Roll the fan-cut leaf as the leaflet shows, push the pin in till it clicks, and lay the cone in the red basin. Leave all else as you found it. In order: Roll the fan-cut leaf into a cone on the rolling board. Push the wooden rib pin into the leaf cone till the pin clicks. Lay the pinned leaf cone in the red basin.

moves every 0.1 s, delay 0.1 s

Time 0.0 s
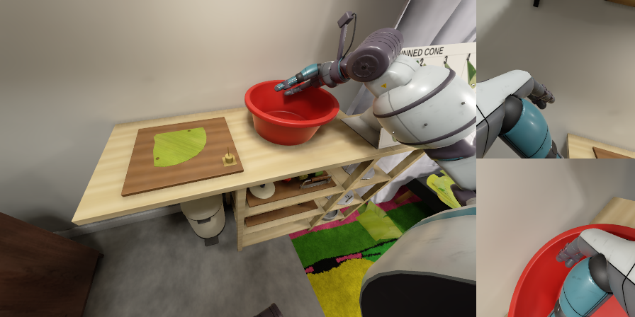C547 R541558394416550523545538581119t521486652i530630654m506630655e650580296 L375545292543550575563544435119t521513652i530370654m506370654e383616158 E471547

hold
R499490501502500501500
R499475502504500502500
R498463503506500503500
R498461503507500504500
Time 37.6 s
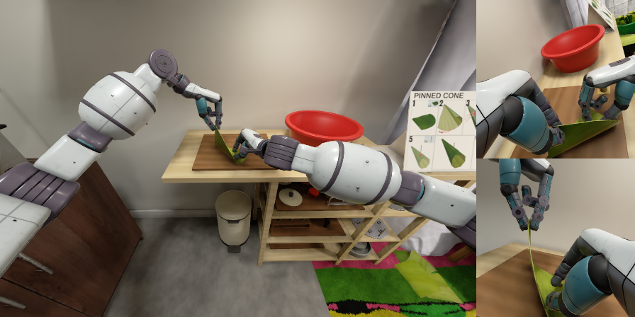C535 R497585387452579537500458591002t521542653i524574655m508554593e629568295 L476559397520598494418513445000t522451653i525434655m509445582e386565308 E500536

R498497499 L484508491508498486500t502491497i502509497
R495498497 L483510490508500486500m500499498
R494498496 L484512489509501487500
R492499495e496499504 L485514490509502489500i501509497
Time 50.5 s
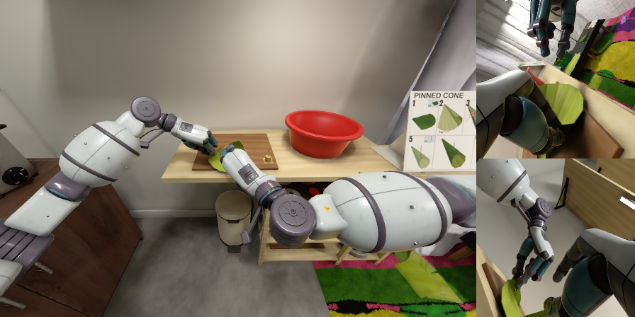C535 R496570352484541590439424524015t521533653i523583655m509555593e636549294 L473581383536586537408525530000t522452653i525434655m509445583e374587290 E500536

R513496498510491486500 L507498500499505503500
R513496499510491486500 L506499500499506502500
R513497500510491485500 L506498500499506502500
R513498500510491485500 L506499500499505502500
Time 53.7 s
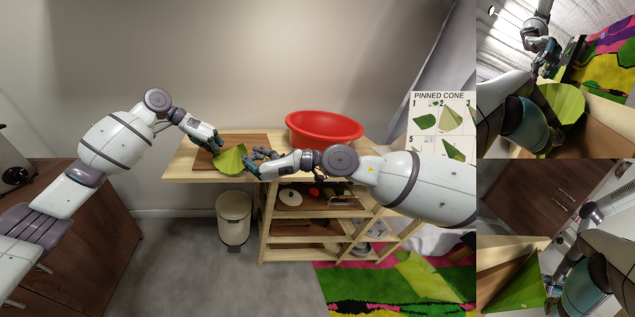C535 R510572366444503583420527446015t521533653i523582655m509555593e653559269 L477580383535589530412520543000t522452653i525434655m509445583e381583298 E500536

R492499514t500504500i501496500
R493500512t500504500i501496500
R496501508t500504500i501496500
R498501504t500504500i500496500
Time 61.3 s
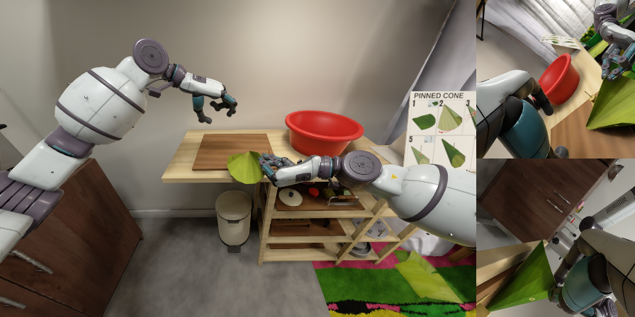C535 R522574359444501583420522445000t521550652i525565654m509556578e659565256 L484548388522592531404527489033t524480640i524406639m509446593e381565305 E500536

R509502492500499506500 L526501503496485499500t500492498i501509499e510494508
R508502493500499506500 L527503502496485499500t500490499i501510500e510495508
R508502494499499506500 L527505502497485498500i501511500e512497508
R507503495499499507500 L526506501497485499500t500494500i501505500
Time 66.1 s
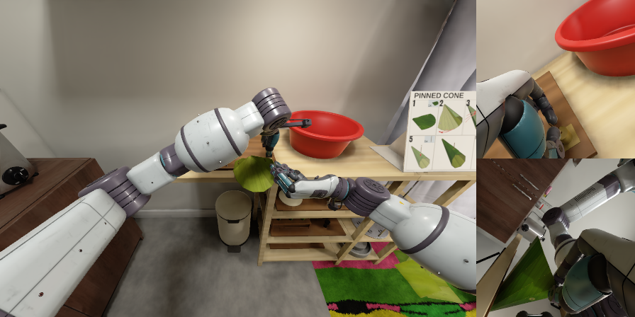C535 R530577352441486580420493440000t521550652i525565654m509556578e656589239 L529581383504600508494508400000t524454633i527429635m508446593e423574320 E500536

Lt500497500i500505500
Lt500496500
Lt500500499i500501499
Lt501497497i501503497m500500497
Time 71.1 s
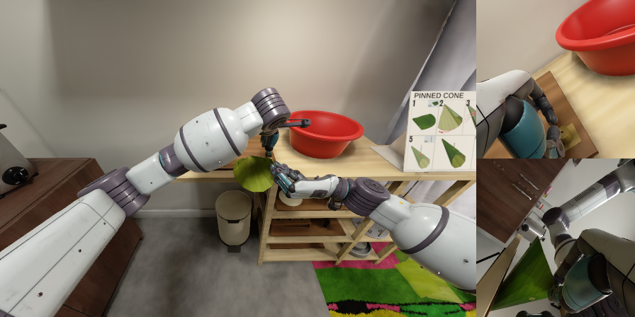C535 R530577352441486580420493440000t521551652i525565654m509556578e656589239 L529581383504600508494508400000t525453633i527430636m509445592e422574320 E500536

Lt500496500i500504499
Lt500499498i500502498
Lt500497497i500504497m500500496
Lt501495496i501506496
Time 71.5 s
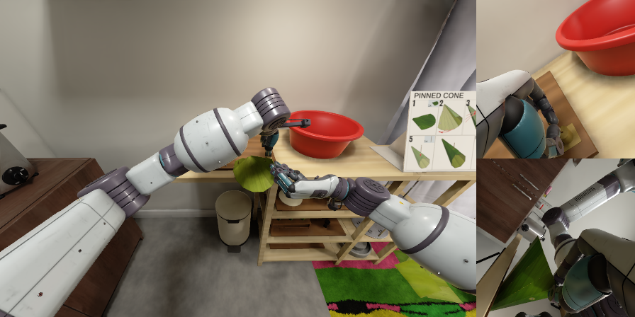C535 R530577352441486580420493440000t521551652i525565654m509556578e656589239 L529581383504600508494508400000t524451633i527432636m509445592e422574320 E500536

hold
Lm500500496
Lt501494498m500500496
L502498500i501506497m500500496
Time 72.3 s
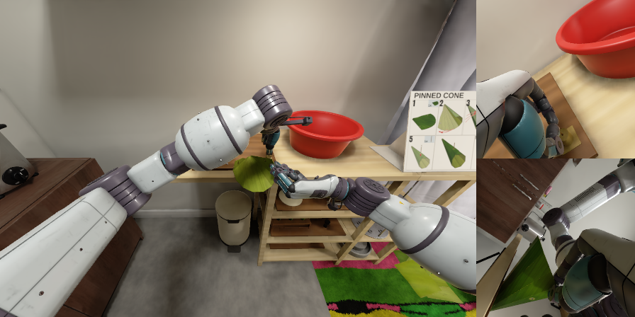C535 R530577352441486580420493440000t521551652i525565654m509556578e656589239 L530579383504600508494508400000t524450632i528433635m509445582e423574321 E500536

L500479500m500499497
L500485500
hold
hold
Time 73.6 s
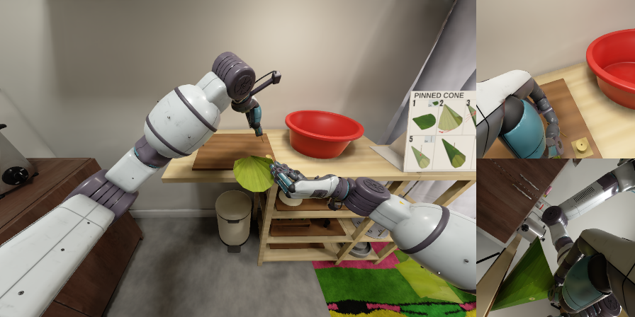C535 R530577352441486580420493440000t521551652i525565654m509556578e656589239 L518561384537593496505494400000t524450632i528433635m509444579e413576317 E500536

L457500490492495482500
L457503488492495482500
L459507487492495483500
L460510486492495483500
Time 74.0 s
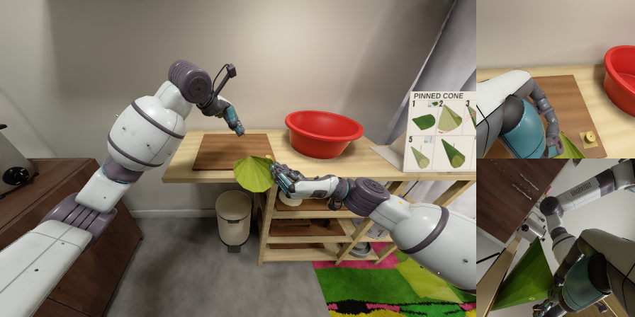C535 R530577352441486580420493440000t521551652i525565654m509556578e656589239 L502560380560580490509482402000t524450632i528433635m509444579e399588307 E500536

L464514485492495482500
L468519485492495482500
L475523485492495482500e480535458
L481526485492495482500e486535458
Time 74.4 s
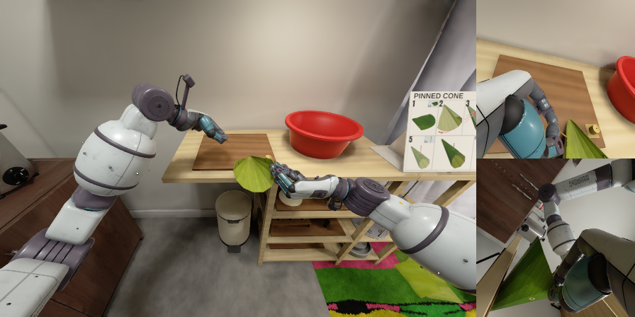C535 R530577352441486580420493440000t521551652i525565654m509556578e656589239 L488565374578561488510469405000t524450632i528433635m509444579e389602291 E500536

L489531486492495483500
L496532488492495484500
L500522492495497489500
hold
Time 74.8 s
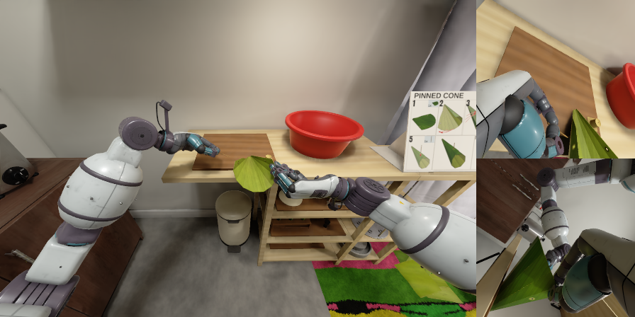C535 R530577352441486580420493440000t521551652i525565654m509556578e656589239 L483575369591539489507457410000t524450632i528433635m509444579e385616274 E500536

hold
hold
hold
L508498496
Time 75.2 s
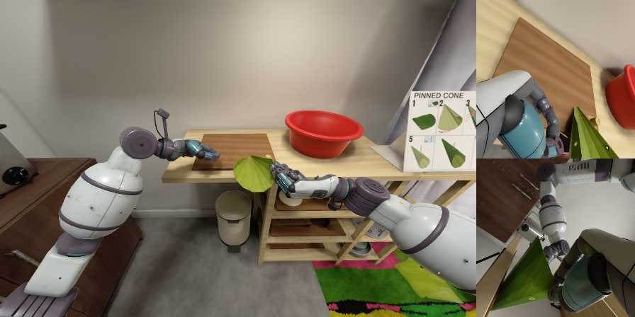C535 R530577352441486580420493440000t521551652i525565654m509556578e656589239 L483577368593535489506455411000t524450632i528433635m509444579e386619271 E500536

L516497492
L516499493
L510503498
L507506501
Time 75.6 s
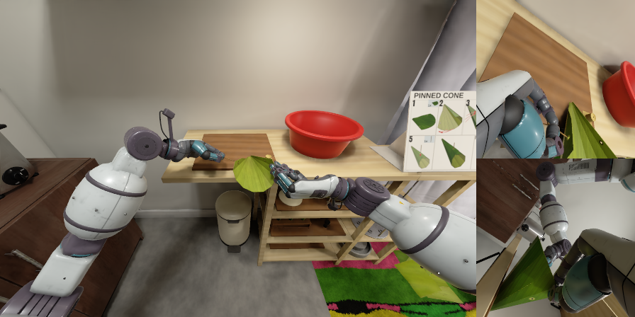C535 R530577352441485580420493440000t521551652i525565654m509556578e655589239 L488577366593536489506456411000t524450632i528433635m509444579e387619272 E500536

L507508502
L506508502
L506506501
L508503499
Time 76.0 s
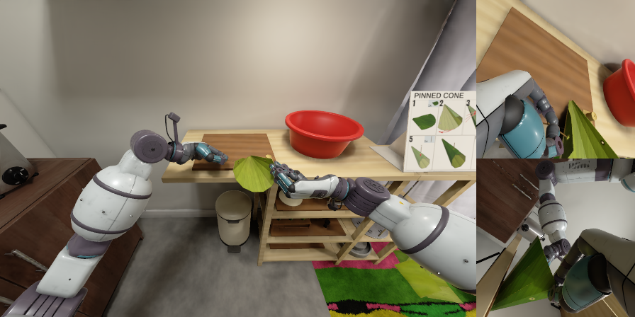C535 R530577352441486580420493440000t521551652i525565654m509556578e656589239 L490580366593535489506455411000t524450632i528433635m509444579e389621272 E500536

L512502497
L517503496
L520504495
L515503496
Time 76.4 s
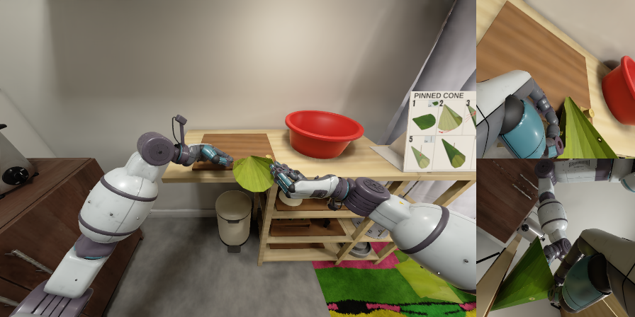C535 R530577352441486580420493440000t521551652i525565654m509556578e656589239 L496581365593535489506455411000t524450632i528433635m509444579e392622273 E500536

hold
hold
hold
hold
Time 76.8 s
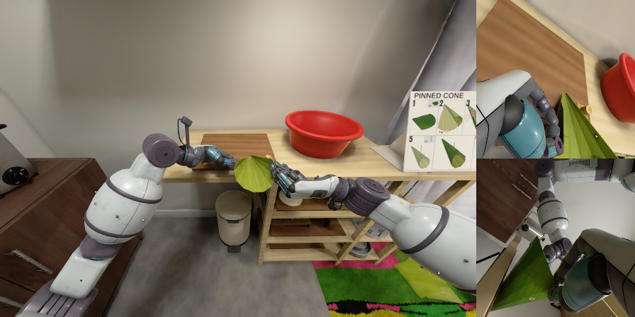C535 R530577352441486580420493440000t521551652i525565654m509556578e656589239 L498581365593535489506455411000t524450632i528433635m509444579e394623273 E500536

hold
R500494502501496493500 L505499501499500495500
R501489504502493486500 L510498502499500490500
R502485506503492483500 L513498503499500487500
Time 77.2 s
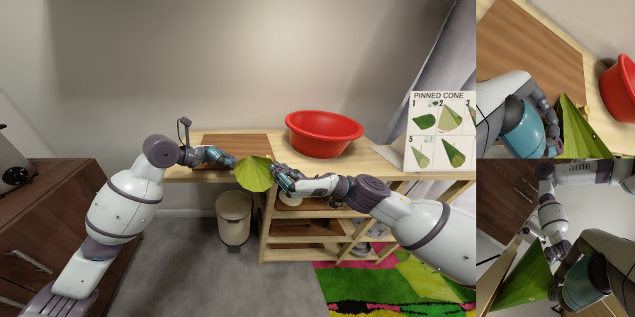C535 R530575353438488578422498438000t521551652i525565654m509556578e656587240 L500581365594532488504454411000t524450632i528433635m509444579e394624273 E500535

R502487505503492483500 L513497503499499487500
R502486504503491482500 L513495503499499486500
R503485505502491482500 L512493503499499486500
R501485505502491483500 L510492504499498487500
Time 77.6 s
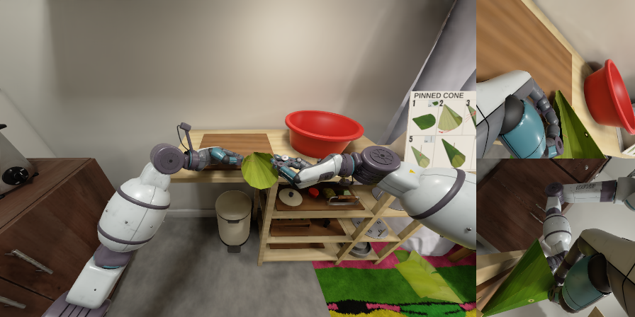C535 R530570354428501570432520430000t521551652i525565654m509556578e659572249 L505578366598513489496453412000t524450632i528433635m509444579e402630269 E500536

R501487505502491485500e496479524 L509491504499498488500
R500492504501494490500
L502498501500499497500
hold
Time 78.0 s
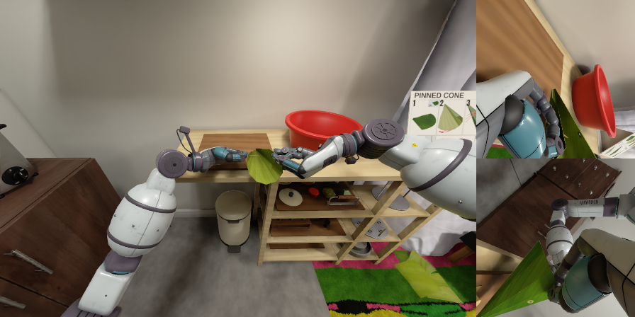C535 R531566356423512563443532424000t521551652i525565654m509556578e658564258 L508575367599501490491453412000t524450632i528433635m509444579e409634267 E500536

hold
hold
hold
R500498500499500500500 L502496504500500496500
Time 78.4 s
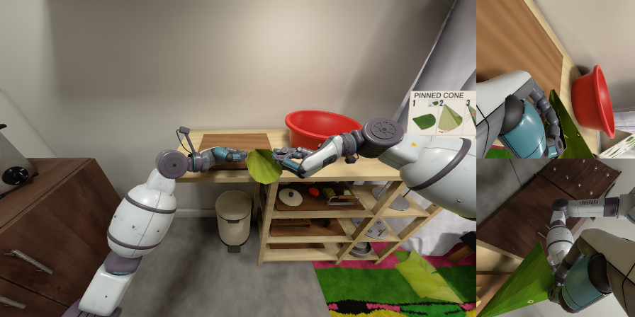C535 R530566356423512563443532424000t521551652i525565654m509556578e658564258 L508575367600500491492453412000t524450632i528433635m509444579e409635266 E500536

R500497501498500499500 L504492507499500492500
R500497502498499498500 L506491509499499490500
R499498502498497496500 L507493508500498491500
R497498501500495491500t510525489i505477489 L506496505501497494500
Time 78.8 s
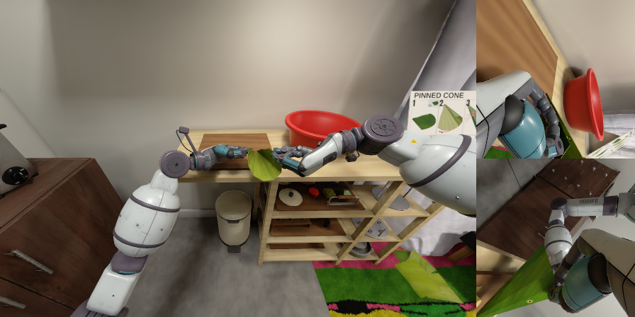C535 R530566356423515562444532423000t521551652i525565654m509556578e658563259 L510571370599490491487454412000t524450632i528433635m509444579e413636267 E500536

R494499500503493487500 L503499502501497497500
R491499499504492484500 L500502499500497499500
R489498499504492483500 L497504498500497500500
R489497499503492482500 L495503497
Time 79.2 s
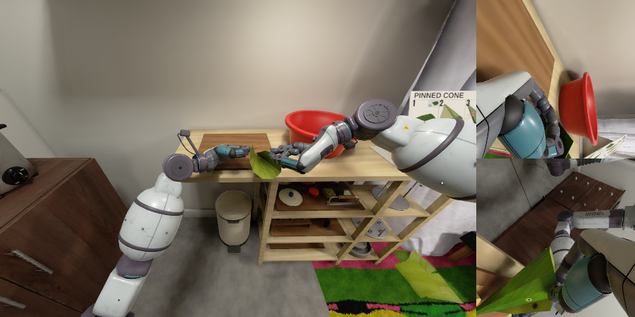C535 R528566356422527556458544420000t522551652i525565654m509556578e655560266 L511571370599486495489455411000t524450632i528433635m509444579e417638265 E500536

R490498499503492482500 L494503497501498501500
R491498499503491483500 L494502497501498501500
R492498500503491483500 L494502497500498501500t501496498i501504499
R493498500503492483500 L494501497500499502500t500498499i500502500
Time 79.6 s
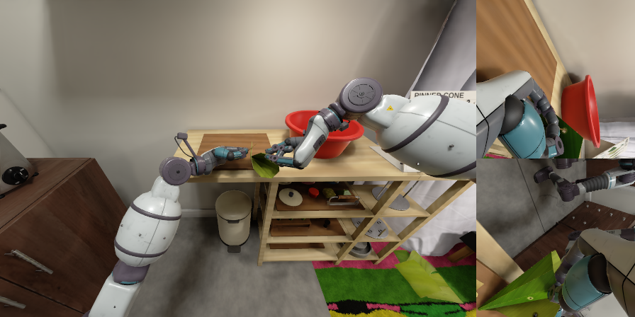C535 R524566355424543548480555419000t522551652i525565654m509556578e649555278 L509572369599487498492456411000t524450632i528433635m509444579e415639262 E500536

R492498500503492483500 L494501497500499502500m500500501
R492499500503491483500 L494501497501498502500t500497499i500502499
R491498500503491482500e477479528 L493501497500498502500m500500502
R491498500503491482500 L493501497500498503500i501503498
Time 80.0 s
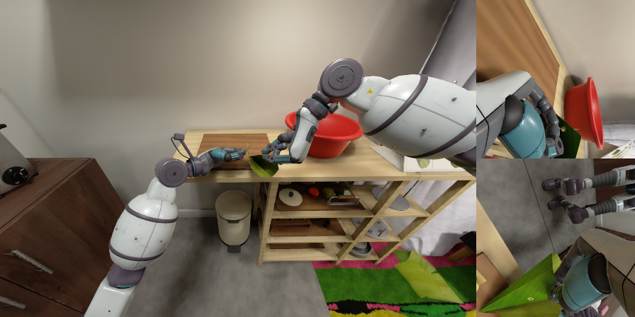C535 R522566355430558542503561421000t522551652i525565654m509556578e641549288 L506573368599490500495456410000t524450632i528434636m509444579e413639260 E500536

R491497500503492482500 L492500497501499503500
R492499500502492483500 L493501497501499504500
R493499500502491483500 L493500498500498504500
R494500500502490483500 L495500498500498504500m500501500
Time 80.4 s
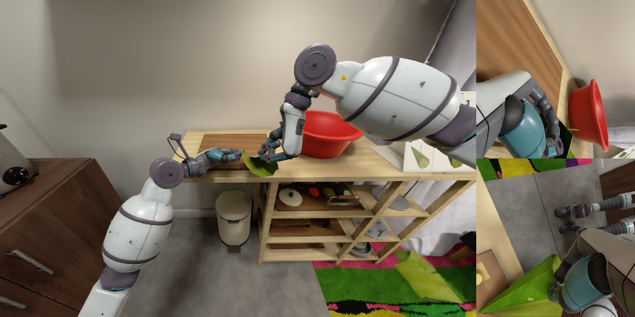C535 R519566355441572537527560425000t522551652i525565654m509556578e632541299 L503573367600494502499456410000t524450633i528433636m509444581e410639259 E500536

R495499501503491484500 L497500498500498504500
R497500500502495490500 L499500498
R499500500500498496500
hold
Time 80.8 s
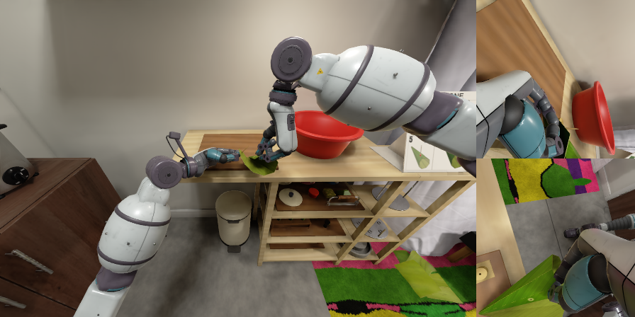C535 R518566355451580534545556430000t522551652i525565654m509556578e624536306 L502574367600498504503456410000t524450633i528434636m509445581e409638260 E500536

R501500500500500499500
R500501500
R499500500
hold
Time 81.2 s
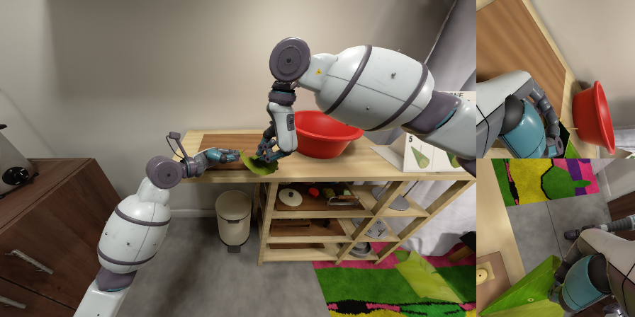C535 R518566355452581533545556430000t522551652i525565654m509556578e623535306 L502574367600498504503456410000t524450633i528434636m509445581e408638260 E500536

hold
hold
R500500501 L499498501506499504500
R499499503 L499497503511497509500
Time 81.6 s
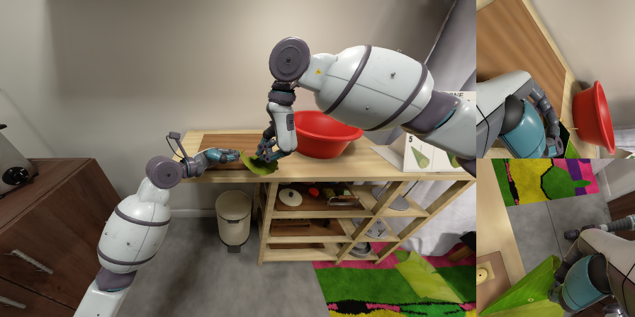C535 R518566355452581533545556430000t522551652i525565654m509556578e623535306 L502574367600499504503457410000t524450633i528434636m509445581e408638260 E500536

R499498505 L498496505513497512500
R498497507 L498496506513497512500i500504498
R498498509 L498496508513496511500
R498498510t508524489i505476489 L498497509513496511500
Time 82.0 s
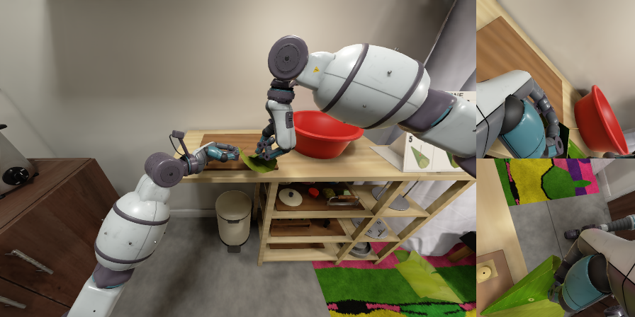C535 R517565357452581533545556430000t522551652i525565654m509556578e622535307 L501573369599513510513475404000t524450633i528434636m509445581e405636262 E500536

R498499511e497492502 L498497510513496511500
R498499512e497488502 L497497511513497512500
R498500513e498487501 L498498511513497512500
R498501512e496489502 L497499512513496511500i501503498m500499499
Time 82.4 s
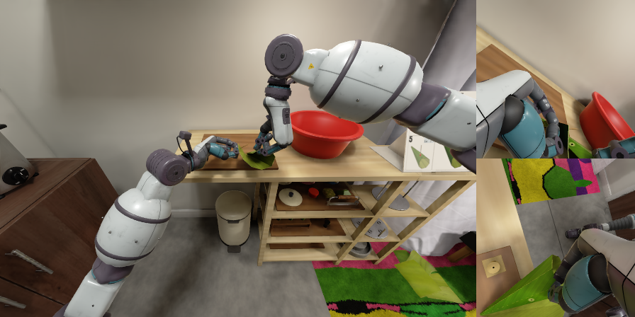C535 R516564361452581533545556430000t522551652i525565654m509556578e620532308 L500572374595527518520496402000t524450633i528434636m509445581e403634264 E500536

R498501512 L498499511513496511500i501504498
R498502511 L499500509513496511500t501496498i501504497
R498502510 L499500508514497511500i501505497m500500499
R498502508 L499501506514497511500
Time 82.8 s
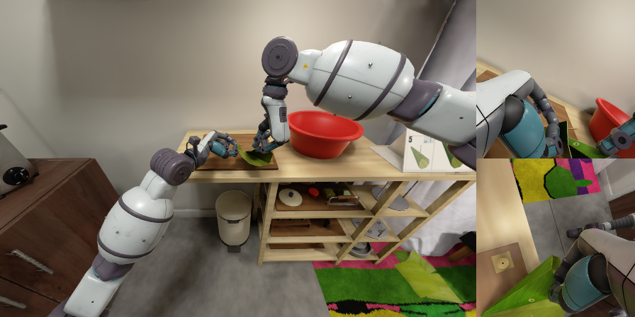C535 R516565366452581533545556430000t522551652i525565654m509556578e618530309 L499573379588537529524517405000t524450633i528434636m509444580e402632266 E500536

R499502506 L499501504513496511500
R500503504 L500501502513496511500t501495498i501506497
L501500500513497511500i501505497
L501500499513497512500t501496498i501504497
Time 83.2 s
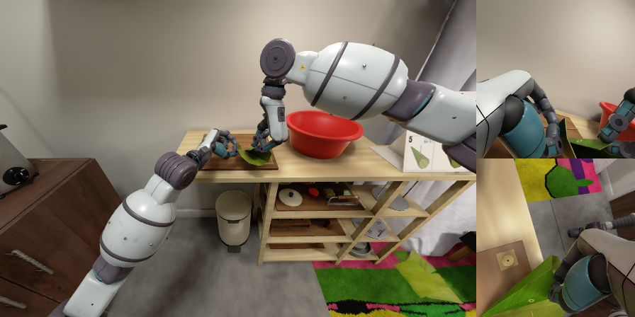C535 R515566368452581533545556430000t522551652i525565654m509556578e617530310 L498573381580544541524539411000t524450633i528434636m509444579e401632265 E500536

L500499498513496511500t500497499i500504498
L500499498512497510500i500503498
L501500498508498507500m500500501
hold
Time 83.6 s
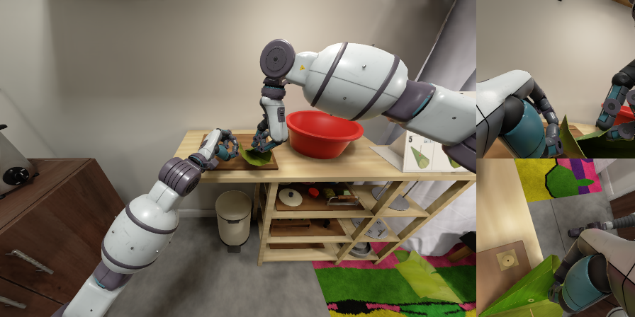C535 R515566369452581533545556430000t522551652i525565654m509556578e617531310 L498573381571547552520557420000t524450633i528434636m509444579e401633263 E500536

L500500500501500500500
hold
hold
L500500500
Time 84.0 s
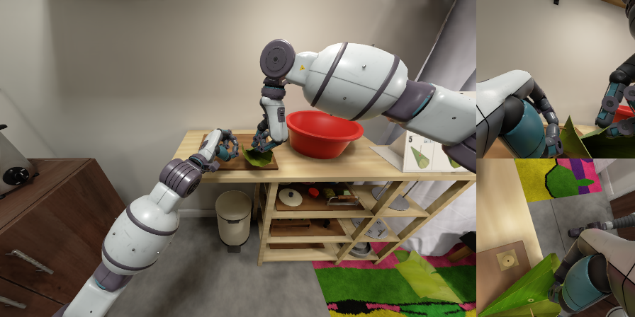C535 R515566368452581533545556430000t522551652i525565654m509556578e617531310 L498573380570547553520559422000t524450633i528434636m509444580e401633263 E500536

L501501500
L502503498
L503504498500501502500
L504502499500503505500
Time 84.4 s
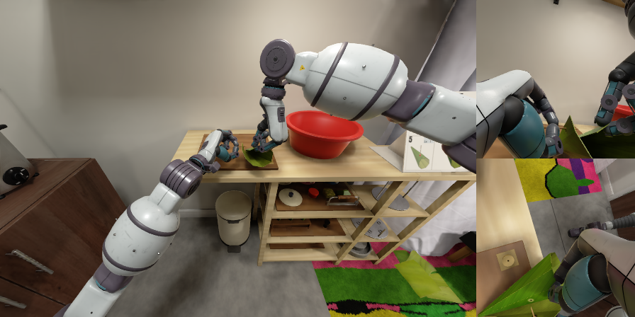C535 R515566368452581533545556430000t522551652i525565654m509556578e617531310 L499574380570547553520559421000t524450633i528434636m509444580e401634263 E500536

L503499501500504507500
L502499501499505508500t501497498m500500501
L503498501499507510500e473473521
L504497502499509513500i501504497m500501500
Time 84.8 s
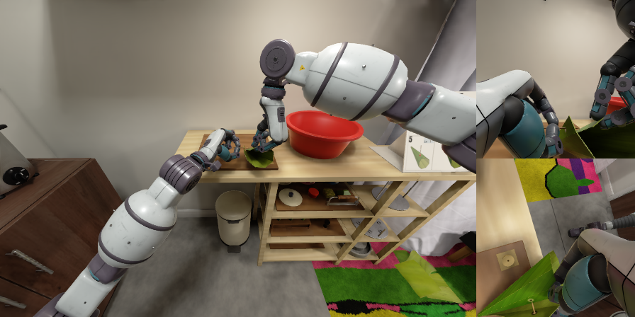C535 R515566368452581533545556430000t522551652i525565654m509556578e617530310 L500574380568554549510560420000t524450633i528434636m509444580e396629267 E500536

L504495503499510516500t501496498i501505497m500500499
L503493504499510517500t501495498
L503492504499511517500t501494497i501506496m500499499
L504492505499511517500i502507496e479451530
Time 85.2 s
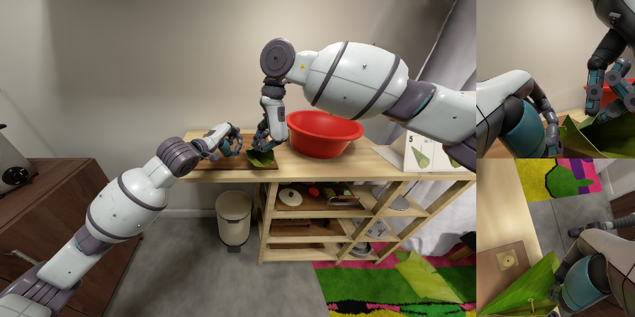C535 R515566368452581533545556430000t522551652i525565654m509556578e617530310 L502573381560569540486559420000t524450633i528434636m509444580e385613278 E500536

L503494504499509513500t501493497m500500499
L501496502499505507500
Lt500494497i500507496
R499500500 L500500499t500497498i500504498
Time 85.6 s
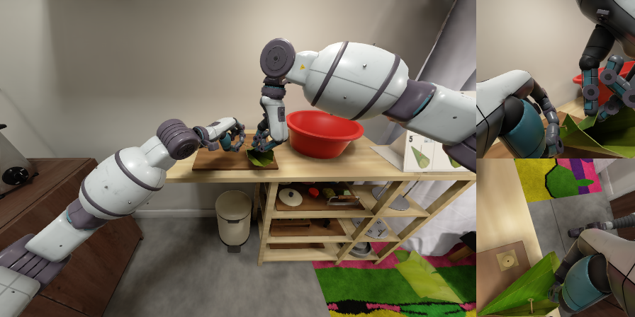C535 R515566368452581533545556430000t522551652i525565654m509556578e617530310 L502571382553578534470555422000t525449633i529433636m509444579e380599287 E500536

Lt500496498i500505497
Lt501497498
Li501504498m500500501
L499501500
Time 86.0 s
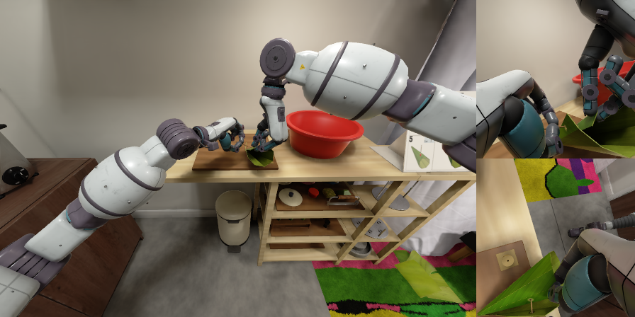C535 R515566368452581533545556430000t522551652i525565654m509556578e617530310 L502571382553578534470555422000t524450633i528434636m509444579e379598287 E500536

L498502500
L497502501m500500501
L497502501
L498502500
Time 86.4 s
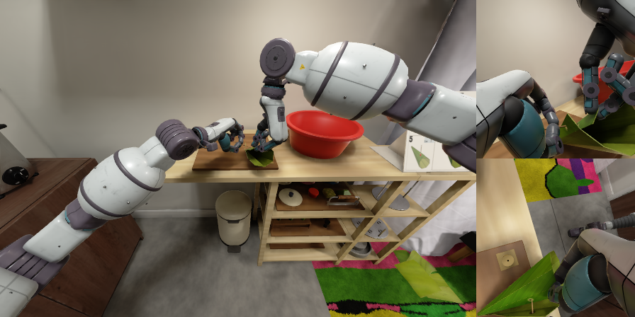C535 R515566368452581533545556430000t522551652i525565654m509556578e617530310 L501572382553578534470555422000t524450633i528434636m509444580e379599286 E500536

Rt508524491
L501501499
L502501499
L503502499
